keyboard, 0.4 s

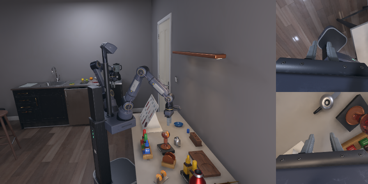R 242 639 1320, -1 100 0, -47 -1 -88, 41. L -332 479 2080, 1 100 0, 91 -1 -41, 25. Base. Camera 808, -1 26 97, 100 4 0

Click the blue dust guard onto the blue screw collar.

R> d82 f11 w52 q11 L> d1
